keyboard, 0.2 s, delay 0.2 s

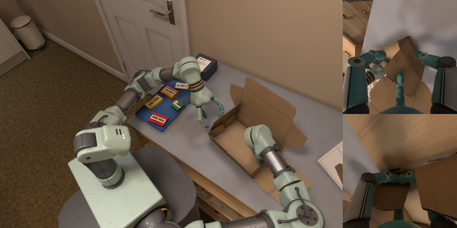R 276 972 473, 33 94 13, -90 27 34, 1, tips 0 -9 131, 4 0 131, -12 1 133. L 52 848 603, 30 87 -40, -49 50 71, 68, tips 0 42 144, 36 -21 144, -37 -20 144. Base. Camera 978, -11 79 60, 99 14 0

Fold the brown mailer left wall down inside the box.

L> a6 f22 s13 i6 q2 l5 middle 0 -1 0
